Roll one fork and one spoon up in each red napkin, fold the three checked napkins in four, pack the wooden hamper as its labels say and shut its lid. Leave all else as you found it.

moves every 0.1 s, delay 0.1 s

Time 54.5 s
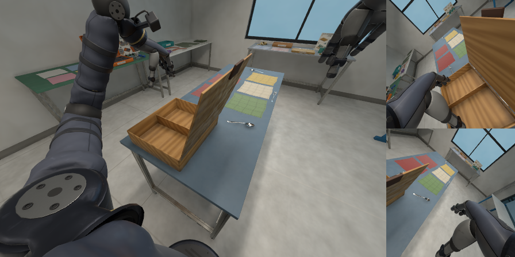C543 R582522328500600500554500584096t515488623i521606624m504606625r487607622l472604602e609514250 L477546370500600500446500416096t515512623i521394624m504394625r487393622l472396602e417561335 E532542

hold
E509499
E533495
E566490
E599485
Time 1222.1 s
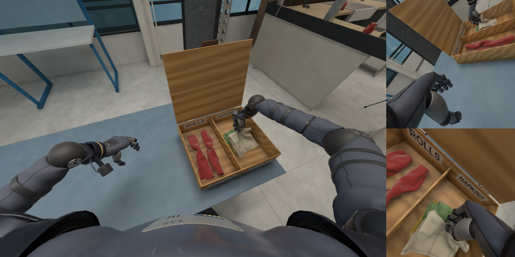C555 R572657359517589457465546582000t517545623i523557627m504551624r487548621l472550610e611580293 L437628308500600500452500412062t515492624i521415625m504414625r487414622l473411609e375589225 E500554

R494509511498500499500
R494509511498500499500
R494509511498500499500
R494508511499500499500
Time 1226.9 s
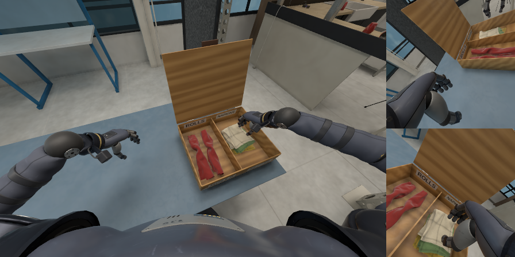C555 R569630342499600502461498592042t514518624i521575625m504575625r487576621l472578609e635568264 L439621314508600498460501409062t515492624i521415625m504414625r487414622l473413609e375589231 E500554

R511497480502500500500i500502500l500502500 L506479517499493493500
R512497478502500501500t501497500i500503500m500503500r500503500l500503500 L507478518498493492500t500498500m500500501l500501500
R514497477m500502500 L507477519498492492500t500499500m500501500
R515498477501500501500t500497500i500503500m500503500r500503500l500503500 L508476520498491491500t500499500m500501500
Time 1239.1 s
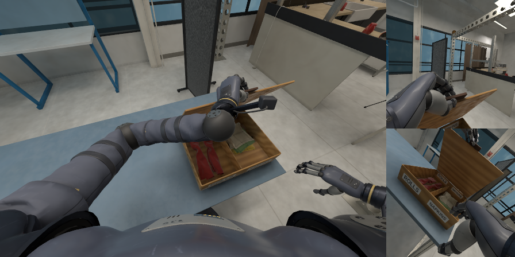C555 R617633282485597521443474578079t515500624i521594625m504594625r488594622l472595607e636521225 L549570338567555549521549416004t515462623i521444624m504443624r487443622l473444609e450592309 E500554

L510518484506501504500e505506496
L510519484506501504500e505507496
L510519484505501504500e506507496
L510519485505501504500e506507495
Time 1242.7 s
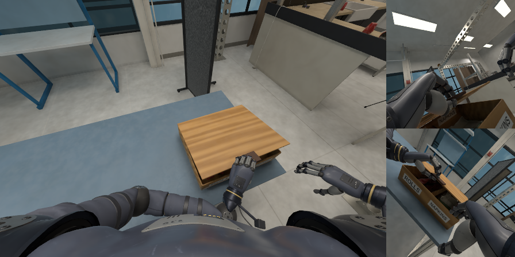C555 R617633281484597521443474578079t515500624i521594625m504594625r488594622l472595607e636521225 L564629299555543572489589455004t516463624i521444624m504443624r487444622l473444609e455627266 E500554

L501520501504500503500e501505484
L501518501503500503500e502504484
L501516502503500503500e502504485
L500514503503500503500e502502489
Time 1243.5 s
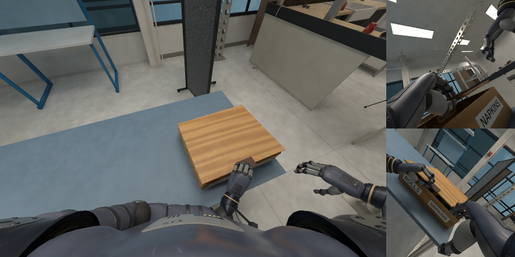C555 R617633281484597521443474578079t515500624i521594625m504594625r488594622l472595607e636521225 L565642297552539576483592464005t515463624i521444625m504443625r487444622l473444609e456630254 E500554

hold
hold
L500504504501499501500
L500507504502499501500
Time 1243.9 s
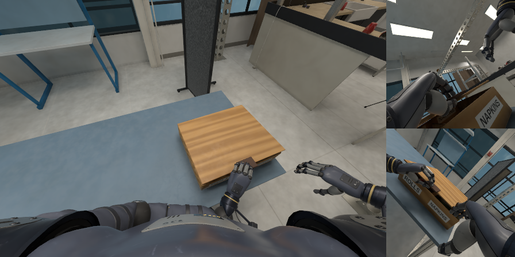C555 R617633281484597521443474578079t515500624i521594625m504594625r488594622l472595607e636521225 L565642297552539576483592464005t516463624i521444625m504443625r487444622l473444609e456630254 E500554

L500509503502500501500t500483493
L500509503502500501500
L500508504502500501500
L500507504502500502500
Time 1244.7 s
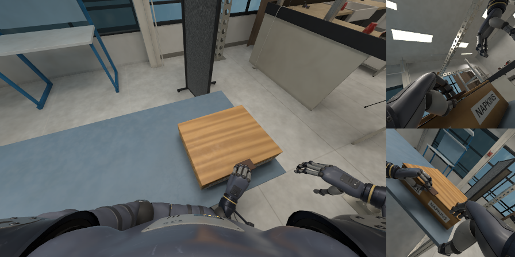C555 R617633281484597521443474578079t515500624i521594625m504594625r488594622l472595607e636521225 L565648297551536578481593469005t515463624i521444625m504443625r487444622l473444609e458630255 E500554

hold
L499501504
L499501504
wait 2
Lt499491497i500503499m500501499r500500501
L500501503t501500500i500501500m500501500r500501500
Lt500501500i500498500m500498500r500499500l500498500
Lt500502500i500497500m500497500r500497499l500497500
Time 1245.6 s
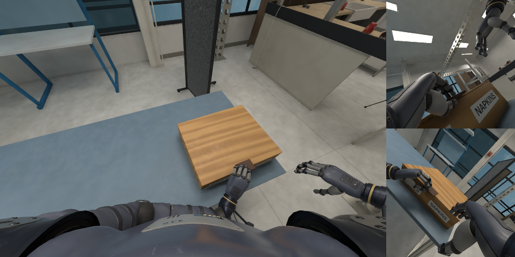C555 R617633281484597521443474578079t515500624i521594625m504594625r488594622l472595607e636521225 L565649297551535578481593470006t516464624i521443625m504443625r487443623l473444609e459630255 E500554

Lt500502500i500497500m500496500r500496500l500496500
Lr500497500
Lm500499500
Lt500501500m500499500r500497500l500497500
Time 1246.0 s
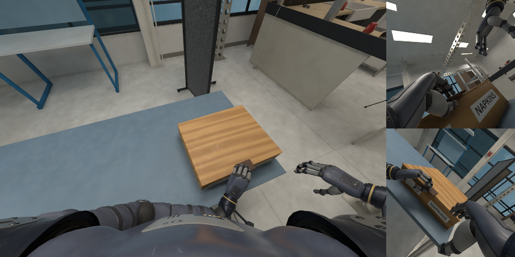C555 R617633281484597521443474578079t515500624i521594625m504594625r488594622l472595607e636521225 L565649297551536578480593470013t516467624i521440625m504439625r487440622l473440609e459630255 E500554

L500500498t500506500i500494500m500494500r500492499l500491500
L501500495t499507500i500493500l500491500e500502494
L502499491t499508500i500492500m500493500r500493500l500491500e501502490
L503498487i500494500
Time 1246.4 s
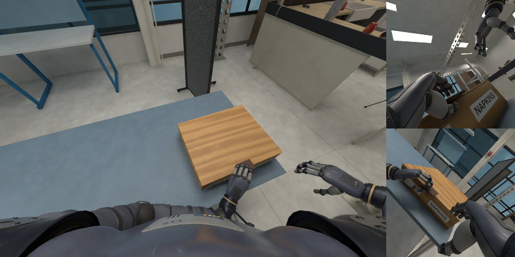C555 R617633281484597521443474578079t515500624i521594625m504594625r488594622l472595607e636521225 L565649296551536578480593470022t515471624i521435625m504434625r487433621l472432609e459630254 E500554

L504495486t500505500i500495500m500495500r500495500l500495500
L504492487r500497500
L503486491t500504500i500497500m500497500r500497500l500496500
L501479496
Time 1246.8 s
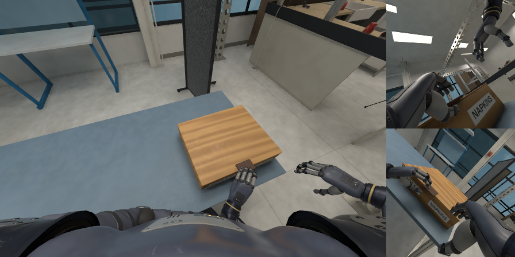C555 R617633281484597521443474578079t515500624i521594625m504594625r488594622l472595607e636521225 L567646290551536578480593470035t515478624i521428625m504428625r487427622l472425609e460631250 E500554

L498475501t500503500i500497500m500497500r500497500l500497500
L497475503
L496478505499500500500t500503500i500497500m501497500r500497500l500497500
L493480508497500502500
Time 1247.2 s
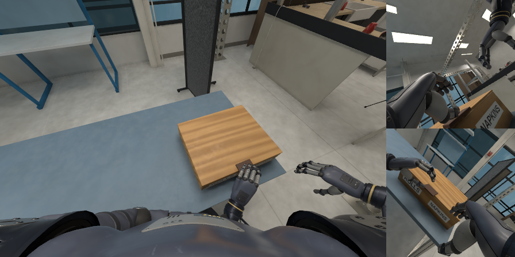C555 R617633281484597521443474578079t515500624i521594625m504594625r488594622l472595607e636521225 L567636290550536578480593470042t515481624i521425625m504424625r487424622l472422609e457631249 E500554

L488482513495500503500t500504500i500497500m500497500r500497500l500497500
L481483518493499503500
L474484523493499504500t500504500i500497500m500497500r500497500l500497500
L469485528493499504500
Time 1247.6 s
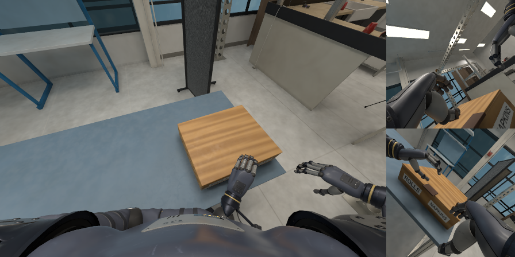C555 R617633281484597521443474578079t515500624i521594625m504594625r488594622l472595607e636521225 L562630296549544576477590463048t515485624i521422625m504422625r487421622l472419609e451632249 E500554

L464486531493499504500t501503500i500496500m500497500r500496500l500497500
L460488532492499504500
L459491530492499504500t500504500i500496500m500496500r500496500l500497500e467494514
L460494526492499505500e468492516
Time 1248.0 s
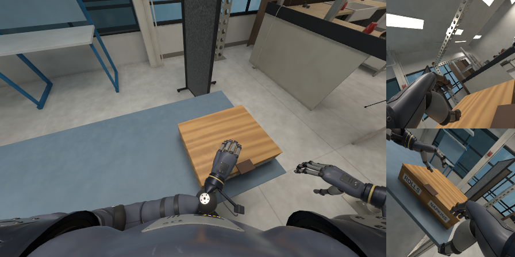C555 R617633281484597521443474578079t515500624i521594625m504594625r488594622l472595607e636521225 L545624310544557570471582451056t515488624i521418625m504418625r487417622l472415609e439631251 E500554

L460497522492499505500t500504500i500496500m500496500r500496500l501498500e468490514
L459498517491499505500e466488512
L457498514491498505500t500505500i500496500m500495500r500496500l500496499e463485512
L454498513491498505500
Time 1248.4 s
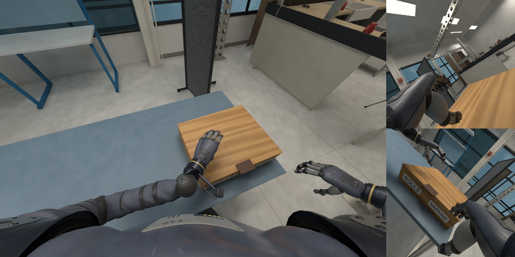C555 R617633281484597521443474578079t515500625i521594625m504594625r488594622l472595607e636521225 L527623319538568562466573441064t515493624i521413625m504414625r487413622l473412609e424627258 E500554

L452499511491499505500t500505500i500495500m500495500r500495500l500495499
L450499509491499506500l500496499
Rt500499500i500501500m500501500r500501500l500501500 L450499506491499506500t500504500i500495500m500496500r501495500l500496499e455470506
R500500499 L451499503490499505500e456466504
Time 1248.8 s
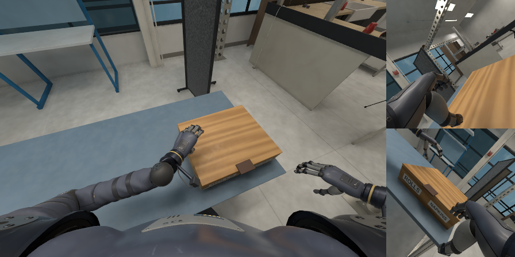C555 R617633281484597521443474578079t515500624i521594625m504594625r488594622l472595607e636521225 L509623323532577554462563433074t515498624i521409625m504409625r487408622l472407608e406618261 E500554

R501501498t500497500i500503500m500502500r500502500l500502499 L453499501491499505500t500504500i500496500m500496500r500496500l500497499e458464499
R501501497r500502500 L456499498491499505500e462463495
R501501497t500497500i499503500m500503500r500503500l500504498 L458500495491498505500t500505500i500496500m500496500r500496500l500496498e464462493
R501502497 L459502493492499504500m500497500
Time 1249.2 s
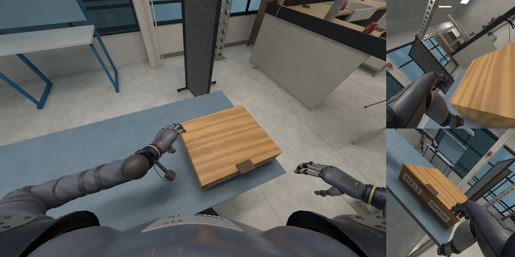C555 R618633281484597521443474578085t515497624i521597625m504596625r488597622l473595607e636521225 L486623322525587542458549423084t515502624i521404625m504404625r487403622l472403606e388602261 E500554

R501502497t500497500i500503500m500504500r500504500l499505498 L460504493493499504500t500504500i500497500m500496500r500496500l500497498
R501502497l499504498 L461506492493499504500
R502502496t500497500i500503500m500504500r500504500l499504498 L463507492494499504500t500503500i500497500m500496500r500497500l500498499
R502501496r500502500l500502499 L465508492494499504500l500498499
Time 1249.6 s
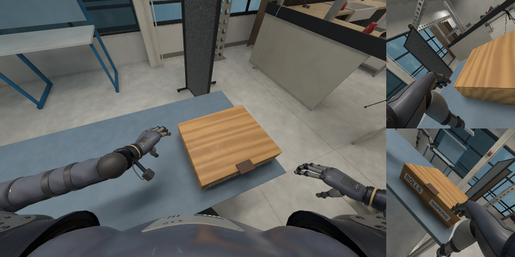C555 R618634279484597521443474578092t514493624i521601625m504600625r487601622l472600605e636521225 L468625319519593533457538418093t515507624i522400625m504400625r488399622l472400604e375585255 E500554

R501501497t501497500i500502500m500503500r500503500l500503499 L466509491494499504500t500502500i499497500m500497500r500497500l500497499
R501502497 L467509491494500503500
R501502497t500498499i500502499m500503500r500503500l500502499 L470509492495500503500t500502499i500498499m500498500r500497500
R501501497t500499500 L472509492495499503500i500499500m500498500
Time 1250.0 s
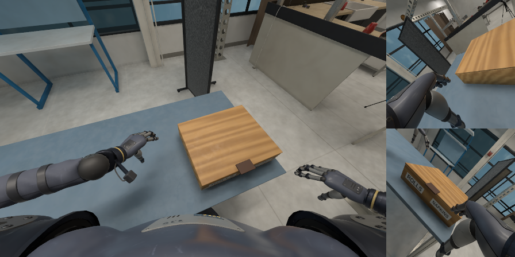C555 R619635278484597521443474578096t515490623i521603625m504604625r487604622l472601604e636521225 L454629315514596525455529415096t515510624i521396625m504396625r487395622l472397603e367569248 E500554

R501501498t500498500i500503499m500502500r500502500l500503498 L475509492495499503500t501502499i500498499m500498500r500498500l500499499
R501501498 L477508492496500502500t501501500i500499500
L483505494497500501500
L492502497
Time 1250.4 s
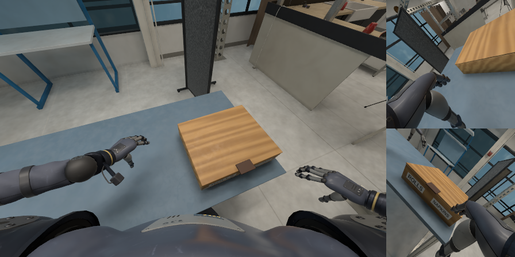C555 R619635277484597521443474578096t515488623i521604625m504606626r487607622l473602603e636522225 L443633312510598519455522413096t515512623i521394624m504394625r487393622l472396602e365558244 E500554

hold
hold
hold
hold
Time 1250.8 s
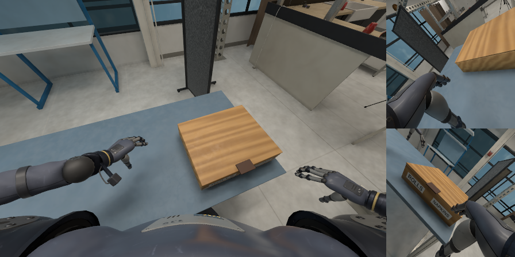C555 R619635277484597521443474578096t515488623i521605625m504606626r487607622l473602603e636522225 L442633311510598518455521413096t515512623i521394624m504394625r487393622l472396602e365555243 E500554

hold
hold
hold
hold
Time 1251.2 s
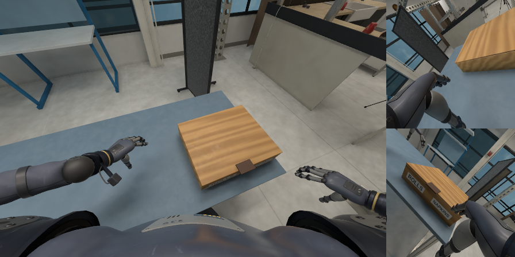C555 R619635277484597521443474578096t515488623i521605625m504606626r487607622l473602603e637522225 L442633311510598519455521413096t515512623i521394624m504394625r487393622l472396602e365555243 E500554

done
